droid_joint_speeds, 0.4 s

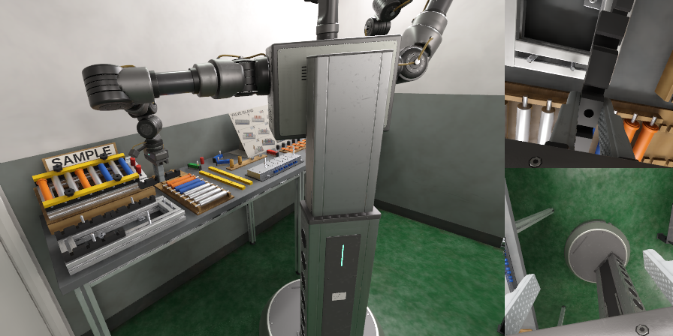R joints 170 34 -146 144 -44 38 -138, 316 -283 423, 0 0 -100, -62 -78 0, 110. L joints 85 119 -104 123 -69 -11 42, 150 617 140, 6 5 -100, 76 65 8, 20. Torso joints 805. Base. Camera -780 267 525, 93 -2 -38, -5 -100 -7

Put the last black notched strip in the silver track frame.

[0.00, 0.00, 0.00, 0.00, 0.00, 0.00, 0.00, 0.00, -0.08, 0.55, -0.07, -0.11, 0.06, 0.16, -0.65, 0.86, 0.000, 0.000, 0.000, 0.000]
